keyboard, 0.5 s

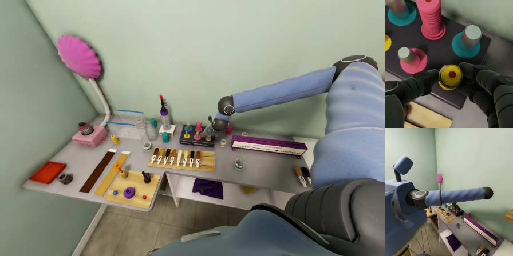R 111 659 606, -11 86 49, 96 -3 27, 24, tips 0 -24 176, 15 23 178, -15 23 177. Head -19 44. Camera 756, 0 70 71, 100 0 0

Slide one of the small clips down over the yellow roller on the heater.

> d1 r1 z5 thumb 0 -23 8 index 0 20 6 middle 0 18 5
